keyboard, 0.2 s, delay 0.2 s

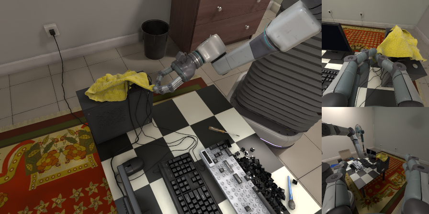R 204 189 1205, -28 7 -96, -96 -3 28, 126, tips 0 -75 146, 12 74 147, -12 74 147. L 12 530 488, -79 41 -45, -49 0 87, 0, tips 0 4 145, 12 -5 147, -12 -3 147. Camera 839, 4 80 60, 100 -5 0

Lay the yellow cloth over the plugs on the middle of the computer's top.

L> f2 w1 thumb 0 3 2 index 0 -2 1 middle 0 -3 1
